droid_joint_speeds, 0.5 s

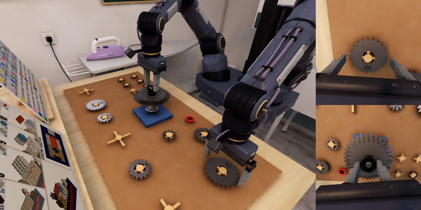R joints -14 45 12 69 -28 76 25, 556 -61 158, 2 0 -100, 14 -99 0, 41. L joints -3 41 -18 82 -10 55 -4, 539 300 48, 0 0 -100, 0 -100 0, 110. Torso joints 508. Base. Camera 879 460 482, -46 -68 -56, -83 56 0

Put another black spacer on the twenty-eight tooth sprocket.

[0.01, 0.01, -0.01, 0.03, -0.01, -0.05, 0.01, 0.72, 0.01, 0.04, 0.00, 0.01, 0.00, -0.04, 0.00, 0.00, 0.000, 0.000, 0.000, 0.000]
